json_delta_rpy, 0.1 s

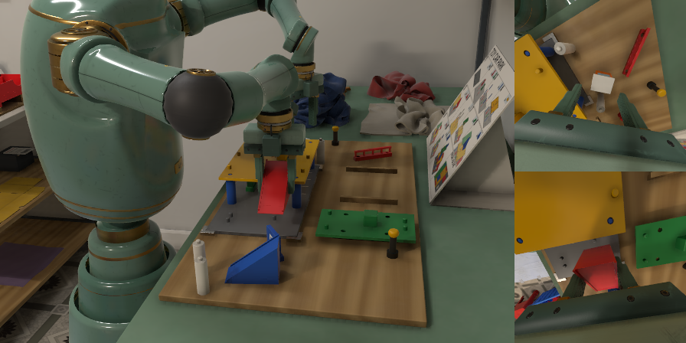R 396 -153 895, 0 -1 -100, 100 -5 0, 47. L 419 205 907, 0 -1 -100, 67 74 -1, 66. Base. Camera 523 -1142 1338, -15 91 -38, 99 15 -4

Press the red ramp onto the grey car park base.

{"right": {"position": {"x": -1.1, "y": 1.5, "z": -9.4}, "rotation": {"roll": 0.0, "pitch": 0.0, "yaw": -0.2}, "grip": 0.34}, "left": {"position": {"x": 0.3, "y": 0.9, "z": -1.1}}}
